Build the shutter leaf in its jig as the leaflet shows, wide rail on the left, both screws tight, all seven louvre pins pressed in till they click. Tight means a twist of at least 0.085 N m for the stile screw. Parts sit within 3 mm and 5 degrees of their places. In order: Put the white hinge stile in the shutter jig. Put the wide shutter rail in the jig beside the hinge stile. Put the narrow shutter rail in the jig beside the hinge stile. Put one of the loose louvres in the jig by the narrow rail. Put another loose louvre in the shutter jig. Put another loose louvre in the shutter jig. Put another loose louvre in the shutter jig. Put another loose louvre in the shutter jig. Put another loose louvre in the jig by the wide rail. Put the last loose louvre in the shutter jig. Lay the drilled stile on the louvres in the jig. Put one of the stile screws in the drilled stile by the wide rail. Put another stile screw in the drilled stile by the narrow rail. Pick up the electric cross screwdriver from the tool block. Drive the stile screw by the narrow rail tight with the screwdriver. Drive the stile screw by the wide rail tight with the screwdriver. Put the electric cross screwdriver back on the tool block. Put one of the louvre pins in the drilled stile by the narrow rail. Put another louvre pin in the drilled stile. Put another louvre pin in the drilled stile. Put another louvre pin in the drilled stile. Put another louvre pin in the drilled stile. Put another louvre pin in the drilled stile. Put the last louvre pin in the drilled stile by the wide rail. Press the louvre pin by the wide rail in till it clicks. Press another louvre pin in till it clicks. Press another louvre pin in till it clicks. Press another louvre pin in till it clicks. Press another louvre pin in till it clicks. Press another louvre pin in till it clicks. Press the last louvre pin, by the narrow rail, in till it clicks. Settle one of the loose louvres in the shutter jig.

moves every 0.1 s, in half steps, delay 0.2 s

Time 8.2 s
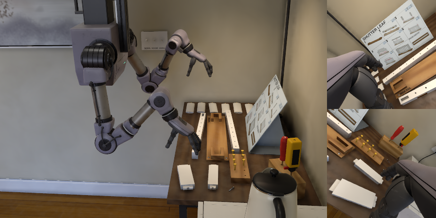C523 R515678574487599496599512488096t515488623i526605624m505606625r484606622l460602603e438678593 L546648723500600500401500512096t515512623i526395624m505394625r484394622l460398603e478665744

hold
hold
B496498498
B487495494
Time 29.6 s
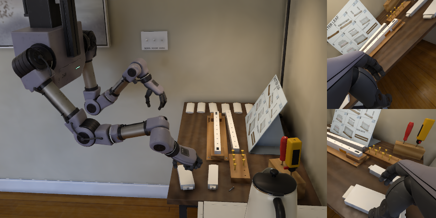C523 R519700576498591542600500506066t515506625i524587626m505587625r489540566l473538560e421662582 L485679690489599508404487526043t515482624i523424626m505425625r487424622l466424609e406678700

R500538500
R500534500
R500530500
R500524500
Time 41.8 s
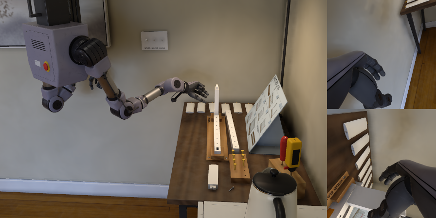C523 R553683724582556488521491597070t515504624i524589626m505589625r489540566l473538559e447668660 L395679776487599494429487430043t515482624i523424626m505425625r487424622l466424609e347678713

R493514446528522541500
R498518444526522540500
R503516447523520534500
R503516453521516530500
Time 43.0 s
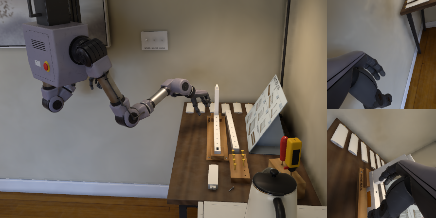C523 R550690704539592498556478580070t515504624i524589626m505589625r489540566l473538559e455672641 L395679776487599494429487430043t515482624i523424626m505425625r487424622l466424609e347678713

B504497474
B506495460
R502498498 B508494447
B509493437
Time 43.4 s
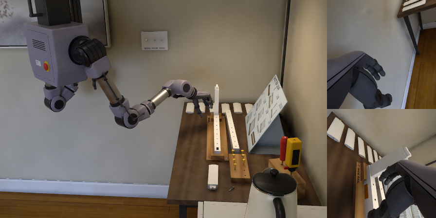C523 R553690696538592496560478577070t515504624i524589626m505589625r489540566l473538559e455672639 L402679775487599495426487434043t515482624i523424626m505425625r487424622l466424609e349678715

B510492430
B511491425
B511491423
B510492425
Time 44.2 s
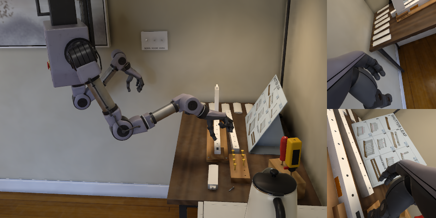C523 R563690622534592481586478547070t515504624i524589626m505589625r489540566l473538559e451672610 L457679756486599501406487469043t515482624i523424626m505425625r487424622l466424609e384678721

B505496467
B502498482
hold
hold
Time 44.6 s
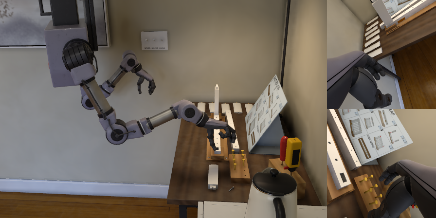C523 R561690600531592477591478536070t515504624i524589626m505589625r489540566l473538559e447672601 L472679746486599502403487481043t515482624i523424626m505425625r487424622l466424609e396678720

hold
hold
hold
hold
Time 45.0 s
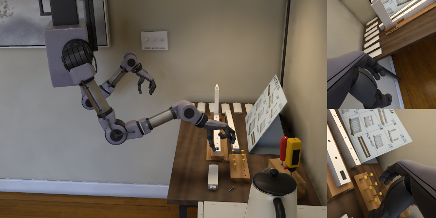C523 R561690600531592477591478536070t515504624i524589626m505589625r489540566l473538559e447672601 L471679746486599503403487481043t515482624i523424626m505425625r487424622l466424609e396678720

R493506487511506505500t500501500m500499500
R487512469523512510500t500505500i500496500m500495500
R481516452533518513500t500508500i499493500
R479518446540522514500t500505500i499491500m500495500
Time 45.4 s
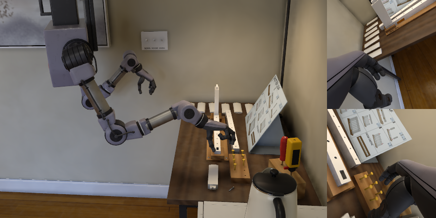C523 R560691599528594481592478532070t515504624i524589626m505589625r489540566l473538559e447672599 L471678746486599503403487481043t515482624i523424626m505425625r487424622l466424609e396678720

R476522440546524518500t500504500i500496500m500495500
R476524438546524520500t500504500i500497500m500495500
R474522436546524520500t499500500i500499500m500499500
R474518442544524518500t500510499i500494499m500495499r500500499l500500499
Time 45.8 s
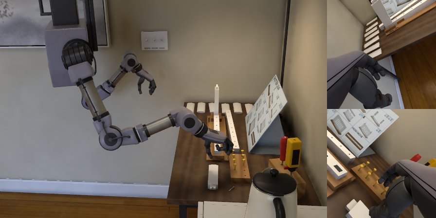C523 R554695588516598507598483511055t515511624i524581626m505582626r489540566l473538559e444670583 L471679746486599502403487481043t515482624i523424626m505425625r487424622l466424609e396678720

R479514452536520515500t500501500i500499500m500499500r500500501l500500501
R484512463527516511500t500505500i500498500m500497500l500500501
R488508477519512508500t500497500i500502500m500501500r500500501l500500501
R490506485513508505500
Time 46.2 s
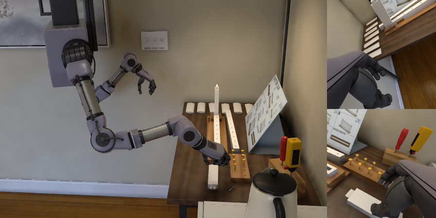C523 R549699578507594533600495492047t515516624i523578625m505578625r489540566l473538559e440663564 L471679746486599502403487481043t515482624i523424626m505425625r487424622l466424609e396678720

R495504490508504503500t500498500
R497502494
R500500498502502500500
R500500500
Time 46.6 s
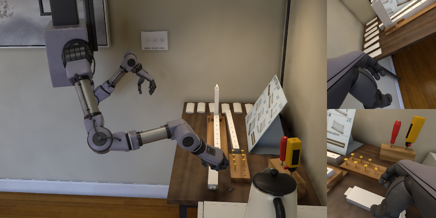C523 R547700575506591541599500486050t515514624i523579625m505579625r489540566l473538560e438661559 L471679746486599502403487481043t515482624i523424626m505425625r487424622l466424609e396678720

hold
hold
R500514502
R498528502
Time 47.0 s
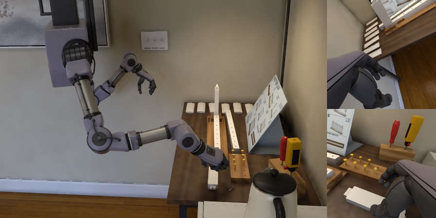C523 R547700575506591542599500485050t515514624i523579625m505579625r489540566l473538560e438660558 L471679746486599503403487481043t515482624i523424626m505425625r487424622l466424609e396678720

R498536502
R500538500
R500536500
R500530502
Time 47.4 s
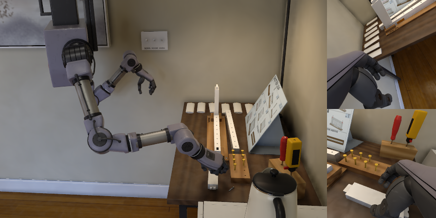C523 R547706575506591542599500485050t515514624i523579625m505579625r489540566l473538560e438662560 L471679746486599503403487481043t515482624i523424626m505425625r487424622l466424609e396678720

R500522500
R500516500
hold
hold
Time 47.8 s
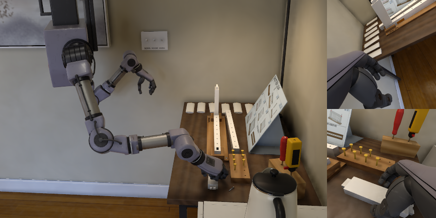C523 R547712575506591542599500485050t515514624i523579625m505579625r489540566l473538560e438663563 L471679746486599503403487481043t515482624i523424626m505425625r487424622l466424609e396678720

R500500500
hold
Rt500502500i500498500m500499500
Rt500505500i500495500m500495500
Rt500505500
Rt500505500i500495500m500495500
Rt500504500i500495500m500495500
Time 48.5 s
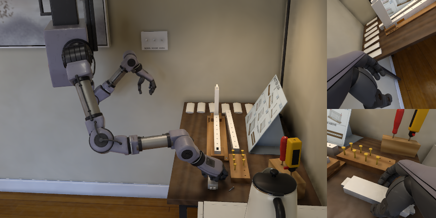C523 R547712575506591542599500485044t515517624i523576625m505576625r489540566l473538560e438664564 L471679746486599503403487481043t515482624i523424626m505425625r487424622l466424609e396678720

Rt500504500i500495500m500495500
Rt500500499i500500501m500500501
Rt501514497i500495499m500495498r500500498l500500498
Rt502527493i499489497m500489496r500500497
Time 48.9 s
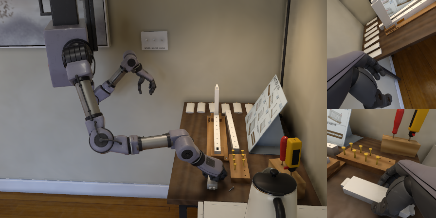C523 R547712575506591542599500485037t515519625i523572625m505572625r489540566l473538560e438664564 L471679746486599503403487481043t515482624i523424626m505425625r487424622l466424609e396678720

Rt503535489i499483495m500484494r500500497l500500497
R500498500m500484494r500500497
R500486500t504534488i498481495m500482493r500500497l500500498
R500472500r500500497l500500498
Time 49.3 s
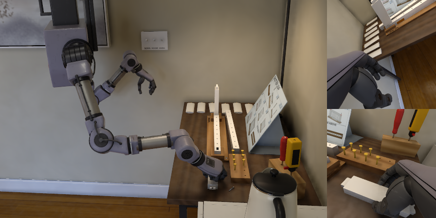C523 R547713575506591542599500485034t515523624i523572625m505572625r489540563l473538557e438664564 L471679746486599503403487481043t515482624i523424626m505425625r487424622l466424609e396678720

R502460498r500500497l500500498
R502452500
R500450500r500501497l500501498
R500456500500498502500
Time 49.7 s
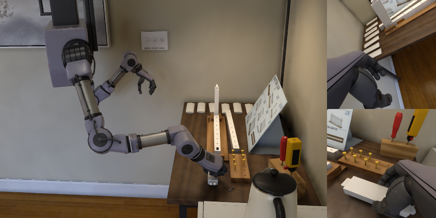C523 R547706575506591542599500485034t514523624i523571625m505572625r489540559l473538555e438663562 L471679746486599502403487481043t515482624i523424626m505425625r487424622l466424609e396678720

R500474500
Rr500501499l500501498
hold
hold
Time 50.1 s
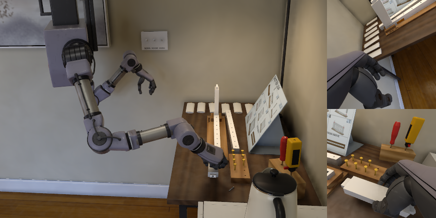C523 R547699575505591542599500486034t514523624i523571625m505572625r488541557l473539553e438660558 L471679746486599502403487481043t515482624i523424626m505425625r487424622l466424609e396678720

R505492510493492493500r500501499l500501499
R508482523484482485500
R510476535478476482500
R510470541472470477500
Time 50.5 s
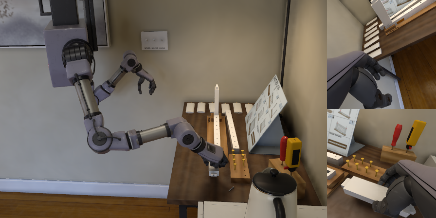C523 R548698576507592539599497490034t514523624i523571625m505572625r488542556l472540551e438660558 L471679746486599502403487481043t515482624i523424626m505425625r487424622l466424609e396678720

R508468543469468473500
R509466545467466471500
R507464552467464471500
R507462554467464469500
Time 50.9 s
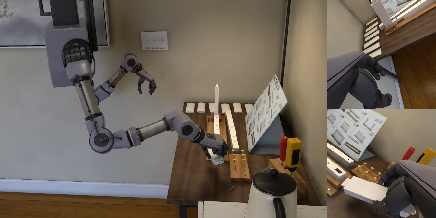C523 R550691584517596521597480514034t514523624i523571625m505572625r488542556l472540551e438664564 L471679746486599503403487481043t515482624i523424626m505425625r487424622l466424609e396678720

R505462554465466469500
R503464554465466469500
R501464554465466469500
R501462554463466468500
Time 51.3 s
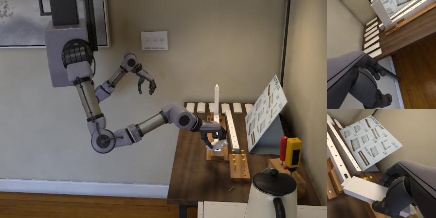C523 R552683595536593503583467545034t514523624i523571625m505572625r488542556l472540551e438668573 L471679746486599503403487481043t515482624i523424626m505425625r487424622l466424609e396678720

R501466554463466470500
R503468554465466469500
R503470552465466467500t506534488
R503476550463468468500
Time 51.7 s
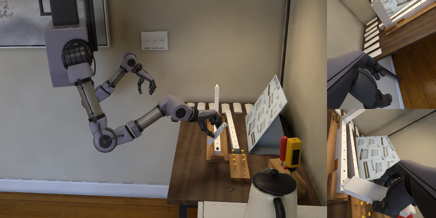C523 R553675606557582491560466572034t514523624i523571625m505572625r488542556l472540551e438672583 L471679746486599503403487481043t515482624i523424626m505425625r487424622l466424609e396678720

R501486546463468470500
R502494542463468470500
R501506532463470472500
R500518524465472475500
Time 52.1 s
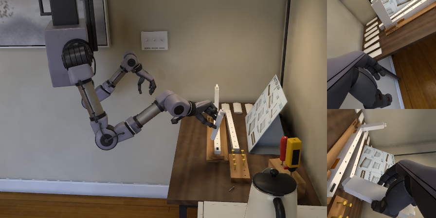C523 R554670616577563487534478591034t517522624i523571625m505571625r488542556l472540551e437674594 L471679746486599503403487481043t515482624i523424626m505425625r487424622l466424609e396678720

R499530514472478481500t502535487m500484494
R501538508479484486500
R500536504487492493500
R500528500
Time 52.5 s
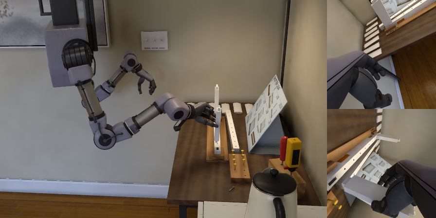C523 R555674621588546489514496599034t516522624i523571625m505571625r488542556l472540551e435675597 L471679746486599503403487481043t515482624i523424626m505425625r487424622l466424609e396678720

R500520500
R500510500
R500504500
hold
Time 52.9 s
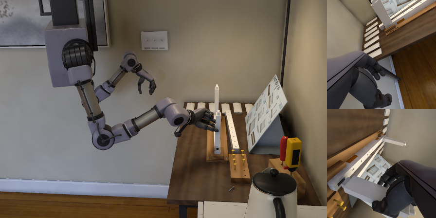C523 R555679621589544489512499599034t515522624i523571625m505571625r488542556l472540551e433676598 L471679746486599503403487481043t515482624i523424626m505425625r487424622l466424609e396678720

R500500500
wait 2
R500502500498498498500
R502502498496496496500
R502504498
R500506498
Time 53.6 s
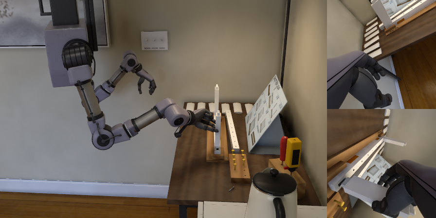C523 R555680621590543490512500599034t515522624i523571625m505571625r488542556l472540551e433676598 L471679746486599503403487481043t515482624i523424626m505425625r487424622l466424609e396678720

R500508500
R500510500
R500510500
R500510500
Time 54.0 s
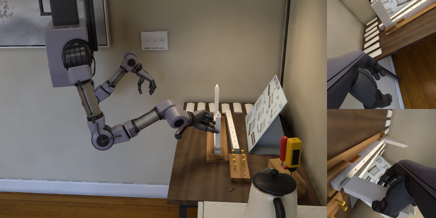C523 R555681621590542490510501599034t515522624i523571625m505571625r488542556l472540551e433676597 L471679746486599503403487481043t515482624i523424626m505425625r487424622l466424609e396678720

R500512500
R500512500
R500510500
R500508500
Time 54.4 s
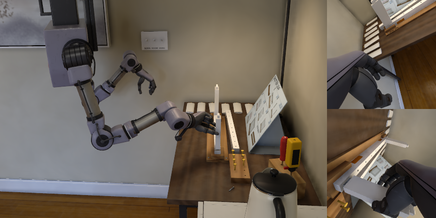C523 R555684621590542490510501599034t515522624i523571625m505571625r488542556l472540551e432676597 L471679746486599503403487481043t515482624i523424626m505425625r487424622l466424609e396678720

hold
hold
hold
Lt499503501i500496501m500504498r500501500
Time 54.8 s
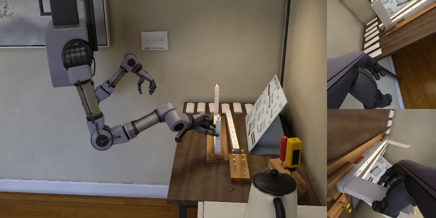C523 R555685621590542490511501599034t515522624i523571625m505571625r488542556l472540551e432676597 L471679746486599503403487481043t515482624i523424626m505425625r487424622l466424609e396678720

Lt499512502i501486502m500517488r501514494l501506500
Lt500522501i502477501m500530468r502532475l505526491
Lt500525498i502477498m500525459r502534455l507536473
Lt501518497i502485497m500513467r501519458l506530458
Lr500505473l502513463
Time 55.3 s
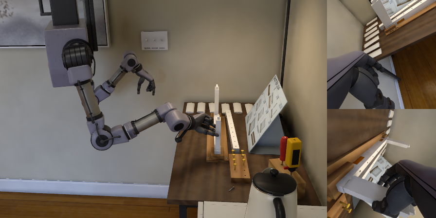C523 R555685621590542490511501599034t515522624i523571625m505571625r488542556l472540551e432676597 L471679746486599503403487481056t515499626i525406627m505450602r489449606l470442604e396678720

Lm500502493r500499489l500502480
Lm500500495r500500494l500499492
Ll500499496
Lr500500498
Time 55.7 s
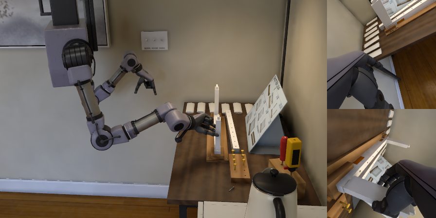C523 R555685621590542490511501599034t515522624i523571625m505571625r488542556l472540551e432676597 L471679746486599503403487481070t515512623i526397625m505457577r489460569l473463563e396678720

hold
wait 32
Rt502520495i499489497m500490497 L523510508500504500500t500492501i500503500
Rt500502500i500499500m500499500 L548520517502508500500t500488501i500506500
Rt500499500i500501500m500501500 L569526525502510500500t500487501i499509500
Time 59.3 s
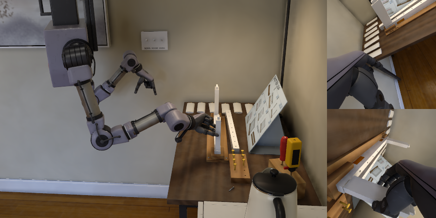C523 R555685621590542490511501599034t515522624i523571625m505571625r488542556l472540551e432676597 L471679746486599503403487481070t515512623i526397625m505457574r489460566l473462559e396678720

L581532528502512500500t500489496i499508499
R500502500t500500499i500501500m500501500 L592538533502514498500t500489491i499508497
Ri500501500 L600542536500516496500t500494493i500509493
Rt500496500i500504500m500504500 L604542540497516494500t500496493i500506494
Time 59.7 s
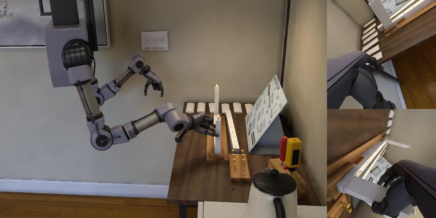C523 R555685621590542490511501599038t515520624i523573626m505573625r488542556l472540551e432676597 L485684751486599504402486488051t515497624i525407626m505457574r489460566l473462559e404677726

Rt501492500i501507500m500508500r500498504l500498504 L604542540497516494500t500498496i500504493
Rt501491500i501508500m500508500r500497506l500499504 L602542540497514492500t500497500i500502500
Rt500495500i500504500r500498508l500499504 L602542540497514490500t500489498i499512498m500500498r500500498l500500498
Rt500499500m500501500l500499505 L597540541495512488500t500500499i500502497m500500501r500500499l500500501
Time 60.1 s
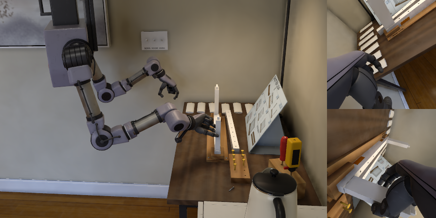C523 R555685621590542490511501599046t515516624i523577626m505577625r488542556l472540552e432676597 L506693759488599505401488500038t516489614i524417619m505457574r489460566l473462559e418672734

R496498500r500500504 L588536537495510488500t500495499i500505498m500500499r500500499l500500499
R480494502l500499503 L571530529497506490500t500490498i499508497m500500497r500500497l500500498
R462492504500502500500 L557524522499504490500t500502500i500498500m500500501r500500501l500500501
R444488506505506506500 L536518515499504492500t500507500i501493499m500500502
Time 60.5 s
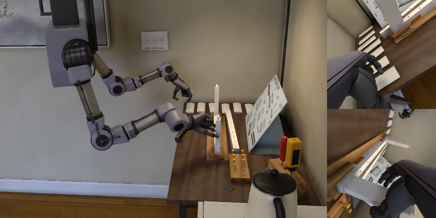C523 R555685621590542490511501599054t515512624i524581626m505581625r489540564l473538558e431676597 L527701767494600501401494509030t516485613i524423616m505457574r489460565l473462559e432665740

R432484503509512511500r500500501 L523512510i501491499l500500502
R433482497516520520500 L515506505
R439482488521530528500 L510504503500500498500
R446486481523536532500
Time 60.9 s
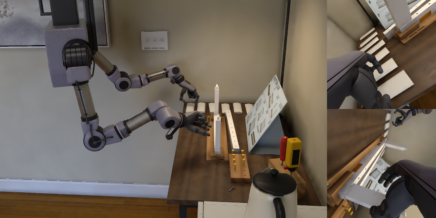C523 R544683622588546487515498599054t515512624i524581626m505581625r489540566l473538559e422678600 L536705771499600500401499512034t516487613i524420615m505457574r489460566l473462560e440660741

R447488477525540534500
R449492473525540534500
R453492469523540534500
R455494468524542536500
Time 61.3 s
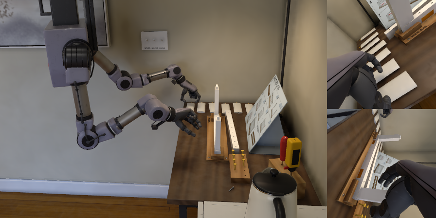C523 R531680618571567477540488591054t515512624i524581626m505581625r489540566l473538559e415678605 L537706771500600500401500512036t515488613i524419614m505456575r489460566l473462560e441659741

R455496472523542534500
R453496475523542534500
R453498475521542534500
R456496478520542534500
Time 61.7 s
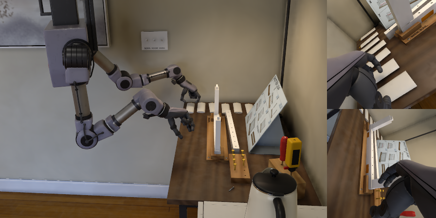C523 R520680611544586474568487572054t515512624i524581626m505581625r489540566l473538559e414678606 L537706771500600500401500512036t515488613i524419614m505456575r489460566l473462560e441659741

R458496482519542532500
R458498486519542530500
R458498486517538526500
R465496489514532523500
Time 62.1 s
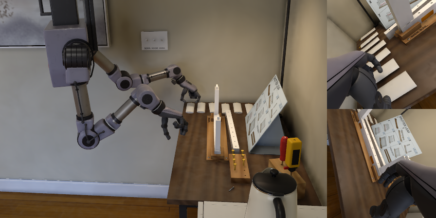C523 R509680607514597479589497546054t515512624i524581626m505581625r489540566l473538559e416678605 L537706771500600500401500512036t516488613i524419614m505456575r489460566l473462560e441659741

R471496493512526519500
R480498496507518513500
R486500497505510508500
R492500499503506506500
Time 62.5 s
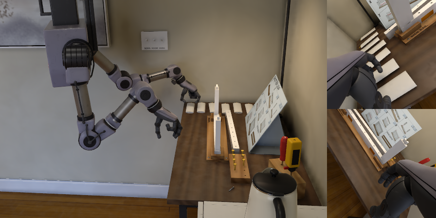C523 R500679605494599490597508524054t515512624i524581626m505581625r489540566l473538559e418678603 L537706771500600500401500512036t516488613i524419614m505456575r489460566l473462560e441659741

R496498498
R500498500500502502500
R500500500
hold
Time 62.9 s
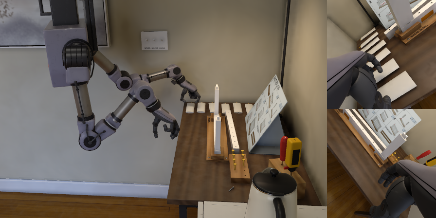C523 R498679604489599492598512518054t515512624i524581626m505581625r489540566l473538559e418678602 L537706771500600500401500512036t516488613i524419614m505456575r489460566l473462560e441659741

hold
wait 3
L498500498
hold
hold
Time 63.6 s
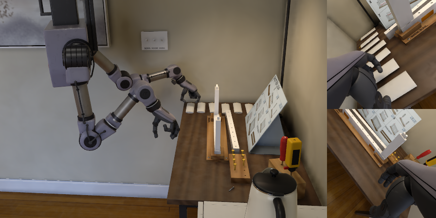C523 R498679604488599493598513518054t515512624i524581626m505581625r489540566l473538559e418678602 L537706771500600500401500512036t516488613i524419614m505456575r489460566l473462560e441659741

hold
L502512502
L502526502500502498500
L502536500
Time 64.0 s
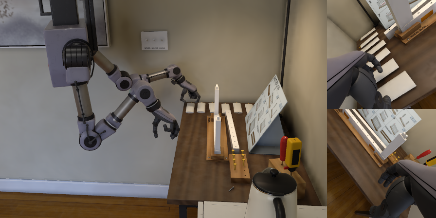C523 R498679604488599493598513518054t515512624i524581626m505581625r489540566l473538559e418678602 L537706771500600500401500512036t516488613i524419614m505456575r489460566l473462560e441659741

L500540500
L500536500
L500530500
L500524500
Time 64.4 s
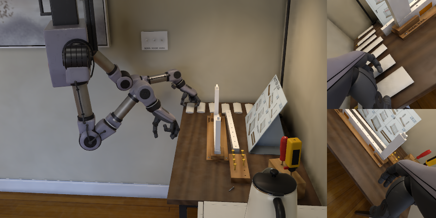C523 R498679604488599492598513518054t515512624i524581626m505581625r489540566l473538559e418678602 L537714771500600500401500513036t516488613i524419614m505456575r489460566l473462560e441659741

L500516500
L500508500
hold
Lt499499500
